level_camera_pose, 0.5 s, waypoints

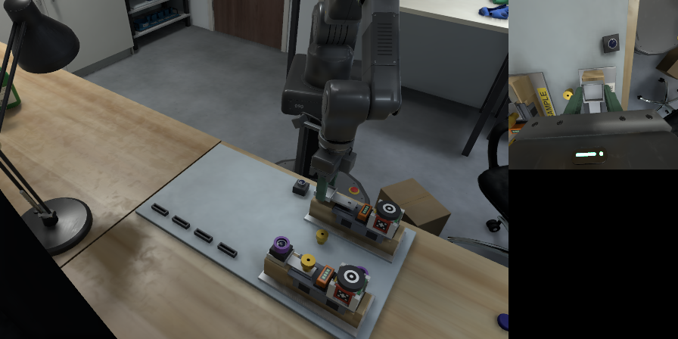R 168 576 592, 0 100 0, 56 0 83, 38. Base. Camera 1425, 1 66 75, 100 -2 0
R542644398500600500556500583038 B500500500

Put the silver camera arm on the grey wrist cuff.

R542644398500600500556500583029
